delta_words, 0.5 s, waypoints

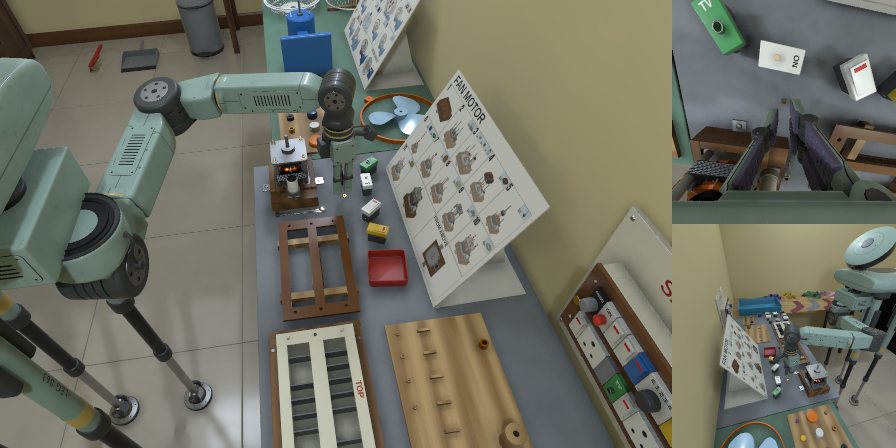R -15 720 761, 0 100 0, 30 0 -95, 14. Base. Camera 770, -3 75 66, 100 4 0

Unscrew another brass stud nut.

R left 52 up 96 away 12 cw 5
